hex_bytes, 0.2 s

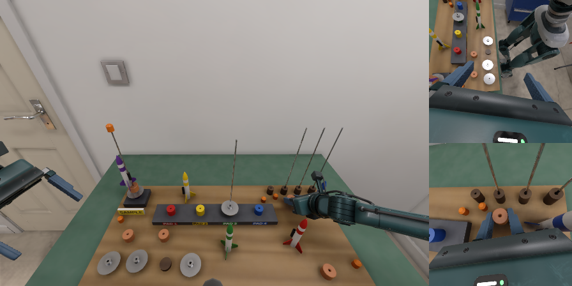R 285 536 404, -19 71 68, 96 0 26, 31. L -324 317 189, 69 70 -19, -26 -1 -97, 110. Base. Head 0 35. Camera 576, 0 57 82, 100 0 0

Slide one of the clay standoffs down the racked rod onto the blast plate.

9287F76D2800800800BEA800800800800800800000800800800800800
